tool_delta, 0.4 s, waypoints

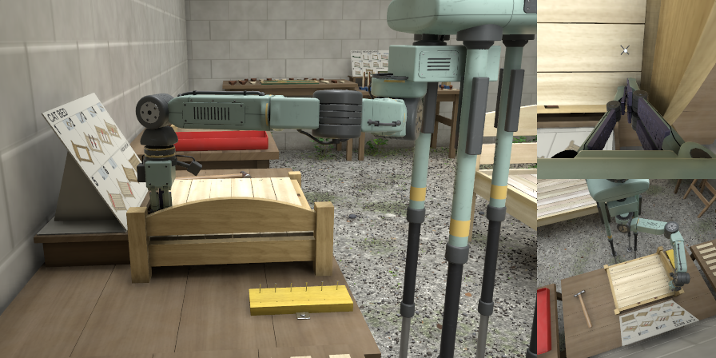R -227 385 1040, -1 100 -3, 7 -3 -100, 1. Base. Camera 489, 0 26 96, 100 1 0

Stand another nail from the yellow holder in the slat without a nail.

R500500500502500500515
